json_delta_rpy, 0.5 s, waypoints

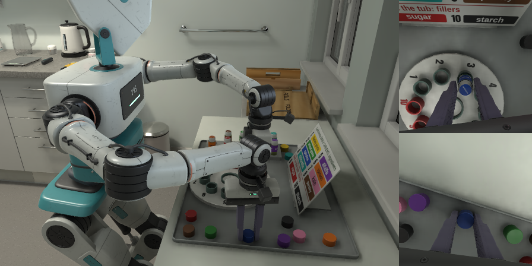R 520 -255 20, 0 0 -100, -99 -17 0, 32. L 540 -40 76, 0 0 -100, 17 -98 0, 35. Base. Camera 490 -912 642, -13 89 -44, 99 14 -1

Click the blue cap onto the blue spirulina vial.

{"right": {"position": {"x": 3.2, "y": 33.7, "z": 33.0}, "rotation": {"roll": 0.1, "pitch": -0.1, "yaw": 11.1}, "grip": 0.00}, "left": {"position": {"x": 1.4, "y": 25.7, "z": 53.6}, "grip": 0.32}}
